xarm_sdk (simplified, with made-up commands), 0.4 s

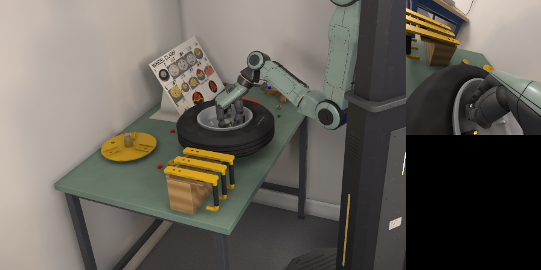R 432 228 849, 0 0 -100, 25 97 0, 5, tips 20 39 149, 21 73 150, 9 54 83, -14 51 75. Base. Camera -956 907 1647, 82 -33 -47, -42 -91 -8
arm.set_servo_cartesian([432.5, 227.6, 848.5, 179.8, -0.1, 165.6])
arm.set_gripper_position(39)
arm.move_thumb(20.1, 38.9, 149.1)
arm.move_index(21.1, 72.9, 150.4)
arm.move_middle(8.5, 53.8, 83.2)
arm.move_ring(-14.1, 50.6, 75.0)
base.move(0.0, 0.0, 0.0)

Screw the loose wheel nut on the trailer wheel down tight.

arm.set_servo_cartesian([432.4, 227.4, 848.2, 179.8, -0.1, 165.6])
arm.set_gripper_position(71)
arm.move_thumb(11.1, 36.5, 148.3)
arm.move_index(29.4, 75.3, 149.5)
arm.move_middle(8.5, 53.7, 82.5)
arm.move_ring(-14.1, 50.6, 74.2)
